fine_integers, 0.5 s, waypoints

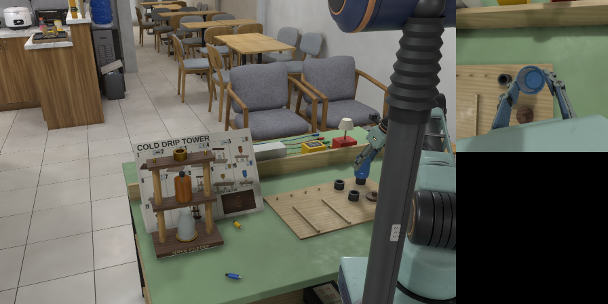R 790 -61 97, 34 27 -90, 62 -78 0, 57. Base. Camera -659 359 805, 91 6 -41, 6 -100 -2
79045,-6122,9728,-27608,-9602,-6295,5661,0,0,0

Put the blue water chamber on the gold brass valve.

78010,-4383,16799,-27611,-9599,-6341,4680,-9,-7,0
